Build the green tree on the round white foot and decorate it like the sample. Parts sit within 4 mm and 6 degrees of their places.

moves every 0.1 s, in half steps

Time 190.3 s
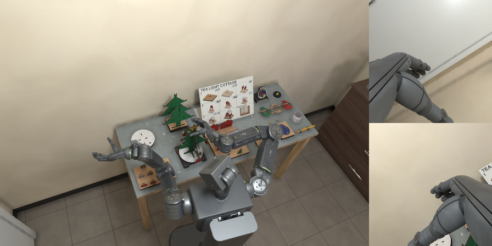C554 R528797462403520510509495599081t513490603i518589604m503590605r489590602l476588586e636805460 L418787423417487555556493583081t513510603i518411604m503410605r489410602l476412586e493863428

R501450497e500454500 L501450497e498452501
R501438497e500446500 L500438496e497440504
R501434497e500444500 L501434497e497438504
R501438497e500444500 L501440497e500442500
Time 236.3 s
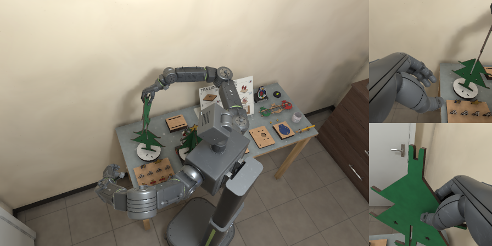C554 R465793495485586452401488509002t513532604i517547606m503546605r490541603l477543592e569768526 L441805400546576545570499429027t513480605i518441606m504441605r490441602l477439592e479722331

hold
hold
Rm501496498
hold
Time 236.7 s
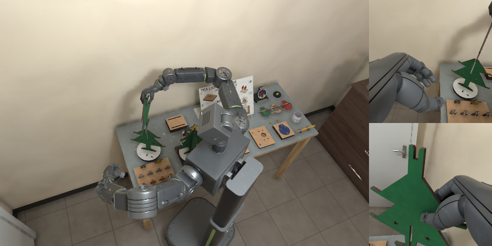C554 R465793495485586452401487508002t513532604i517547606m504546605r490541603l477543592e568769526 L441805400546576545570499429027t513480605i518441606m504441605r490441602l477439592e479722331

hold
hold
R504498500
hold
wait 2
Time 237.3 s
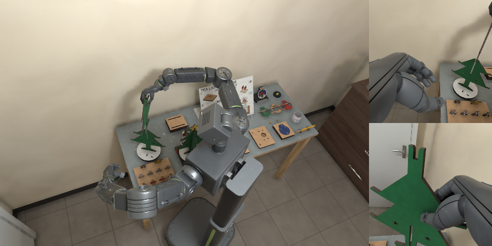C554 R465793495485586452401487508002t513532604i517547606m504546605r490541603l477543592e568769526 L441805400546576545570499429027t513480605i518441606m504441605r490441602l477439592e479722331

hold
R498506496493508499500
R495514494487516500500
R495518494
R498516496
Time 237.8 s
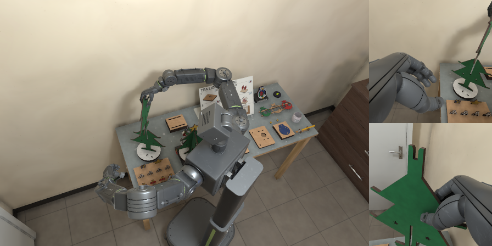C554 R464795495482584449402488515002t513532604i517547606m504546605r490541603l477543592e568770526 L441805400546576545570499429027t513480605i518441606m504441605r490441602l477439592e479722331

R501508497496504502500
R502502499498502501500
hold
hold
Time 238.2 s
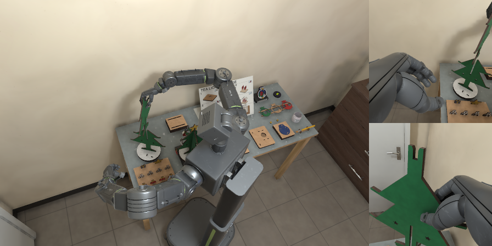C554 R463796494481583448402488517002t513532604i517547606m504546605r490541603l477543592e569770526 L441805400546576545570499429027t513480605i518441606m504441605r490441602l477439592e479722331

hold
R504500498
R504502498
R504506498
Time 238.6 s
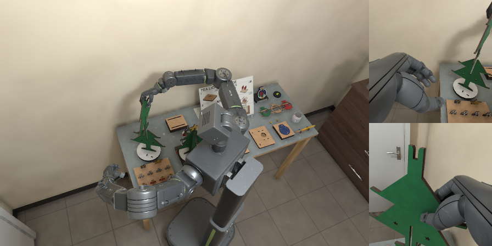C554 R463797494481583448402488517002t513532604i517547606m504546605r490541603l477543592e569770526 L441805400546576545570499429027t513480605i518441606m504441605r490441602l477439592e479722331

R503508501
R503510501
R503510501
R504510500
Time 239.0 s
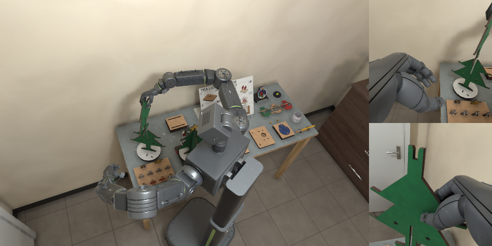C554 R463798494481583448402488517002t513532604i517547606m504546605r490541603l477543592e569771526 L441805400546576545570499429027t513480605i518441606m504441605r490441602l477439592e479722331

R504508500
R504508503
hold
Rt501508498
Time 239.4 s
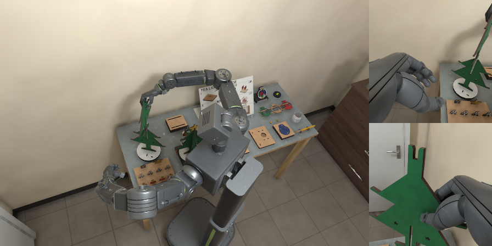C554 R463800495481583448402488517002t513532604i517547606m504546605r490541603l477543592e569772526 L441805400546576545570499429027t513480605i518441606m504441605r490441602l477439592e479722331

hold
hold
hold
hold
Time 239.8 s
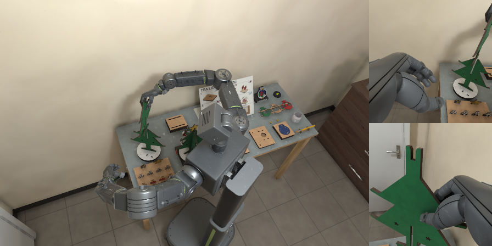C554 R463800495481583448402488517002t513531605i517546606m504545605r490541602l477543592e569772526 L441805400546576545570499429027t513480605i518441606m504441605r490441602l477439592e479722331

hold
R504502503
R504508505497500499500
R504520505
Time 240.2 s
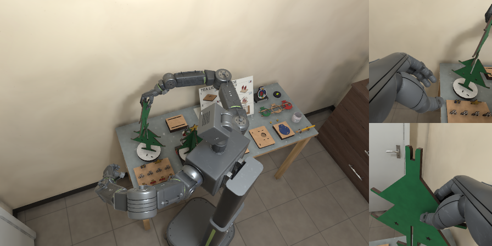C554 R463801495481583447402488517002t513531605i517546606m504545605r490541602l477543592e569773526 L441805400546576545570499429027t513480605i518441606m504441605r490441602l477439592e479722331

R505530502
R504546500500502500500
R504558500e503520501
R504570500e498524501
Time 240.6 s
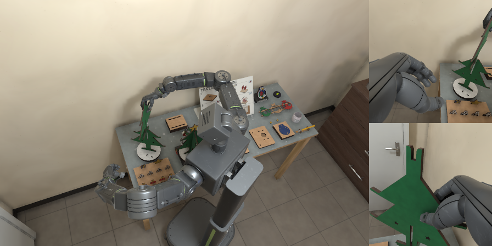C554 R464809496481583447402488517002t513531605i517546606m504545605r490541603l477543592e569776527 L441805400546576545570499429027t513480605i518441606m504441605r490441602l477439592e479722331

R504578500e497532499
R504578498e497536499
R502574499e495532498
R502564499
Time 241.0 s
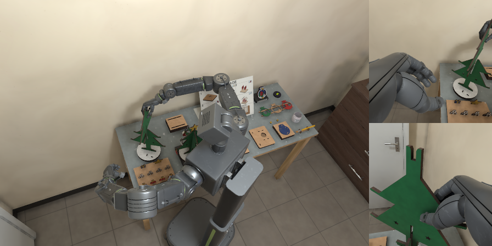C554 R464822496481583447402488517002t513531605i517546606m504545605r490541603l477543592e569781527 L441805400546576545570499429027t513480605i518441606m504441605r490441602l477439592e480722331

R504552500
R506538499
R508528498
R508518498
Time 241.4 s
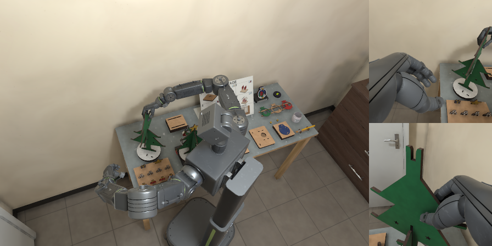C554 R464828496481583447402488517002t513531605i517546606m504545605r490541603l477543592e569784526 L441805400546576545570499429027t513480605i518441606m504441605r490441602l477439592e480722331

R508512498
hold
hold
hold
hold
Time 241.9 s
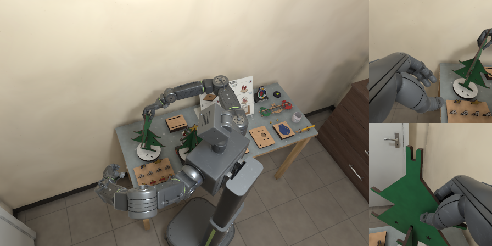C554 R465829495481583447402488518002t513531605i517546606m504545605r490541603l477543592e569785526 L441805400546576545570499429027t513480605i518441606m504441605r490441602l477439592e480722331

R502498499499498498500
R502500499497496495500
R500504500
R501506502
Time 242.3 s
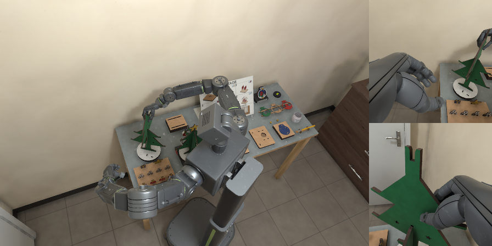C554 R464830496483583446402491516002t513531605i517546606m504545605r490541603l477543592e568785526 L441805400546576545570499429027t513480605i518441606m504441605r490441602l477439592e480722331

R503510501
R504512498
R504520498
R504528498
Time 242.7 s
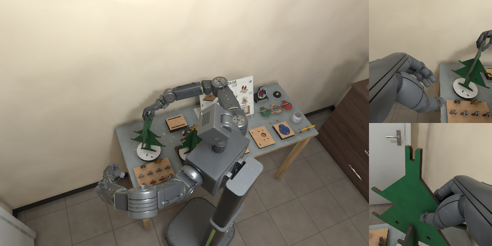C554 R464833496484583446402491516002t513531605i517546606m504545605r490541602l477543592e568787526 L441805400546576545570499429027t513480605i518441606m504441605r490441602l477439592e480722331

R503542501
R503554501
R503566501
R504570498
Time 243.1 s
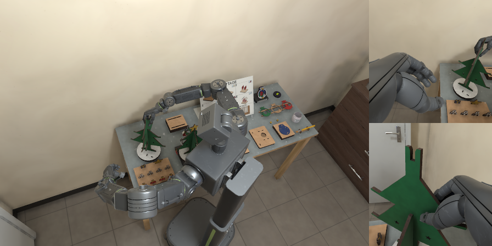C554 R464842496484583446402491516002t513531605i517546606m504545605r490541602l477543592e567791525 L441805400546576545570499429027t513480605i518441606m504441605r490441602l477439592e480722331

R504570498e488532490
R504564498e488530490
R504552498e491526491
R503540501
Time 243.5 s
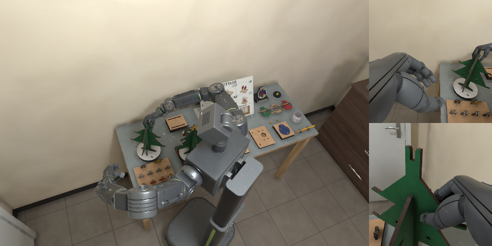C554 R464852496484583446402491516002t513531605i517546606m504545605r490541602l477543592e566797524 L441805400546576545570499429027t513480605i518441606m504441605r490441602l477439592e480722331

R503526501
R502516499
hold
R504502498
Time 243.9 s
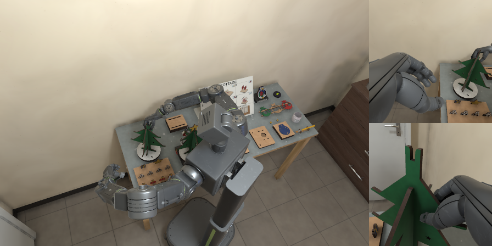C554 R464855496484583446402491516002t513531605i517546606m504545605r490541603l477543592e565799523 L441805400546576545570499429027t513480605i518441606m504441605r490441602l477439592e480722331

hold
hold
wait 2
R502500499500498500500
R502502499
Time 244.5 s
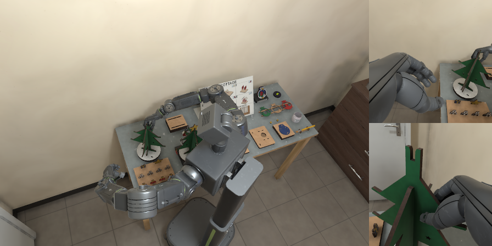C554 R465855496484583446402491516002t513531605i517546606m504545605r490541602l477543592e565799523 L441805400546576545570499429027t513480605i518441606m504441605r490441602l477439592e480722331

R502504499
R503504501
R503506501
hold
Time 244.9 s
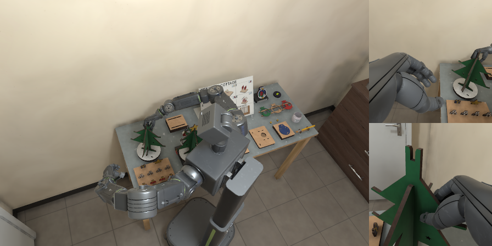C554 R464856496484583446402491515002t513531605i517546606m504545605r490541603l477543592e565800522 L441805400546576545570499429027t513480605i518441606m504441605r490441602l477439592e480722331

hold
hold
hold
R504502498t501509497m499497499
R504508498
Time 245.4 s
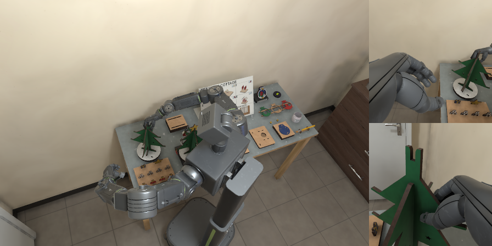C554 R464857496484583446402491515002t513531605i517546606m503545605r490541603l477543592e565801522 L441805400546576545570499429027t513480605i518441606m504441605r490441602l477439592e480722331

R502510499
R503510501
hold
Rt500507498i500496499m501498499
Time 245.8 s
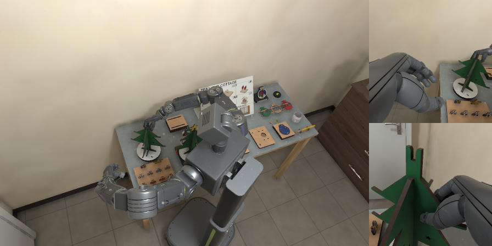C554 R464859496484583446402491515002t513531605i517547606m503546605r490541603l477543592e565802522 L441805400546576545570499429027t513480605i518441606m504441605r490441602l477439592e480722331

R504500498t500502499i500499499m500499499
Rt500499500i500501500m500501500l500501500
Rt500499500i500501500r500502500l500502500
Rt500498500i500502500m500502500r500503500l500503500
Rt500497500i500502500m500503500r500504500l500503500
Rt500495500i500505500m500507500r500507500l499507500
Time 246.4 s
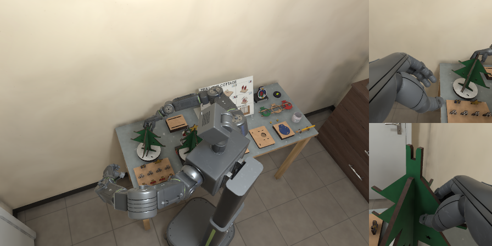C554 R465859496484583446402491515009t513528605i517549606m503549605r490544602l477546592e565802522 L441805400546576545570499429027t513480605i518441606m504441605r490441602l477439592e480722331

Rt500490500i500510500m500511500r500516500l499513500
Rt500493500l500513500
hold
Rl501504500
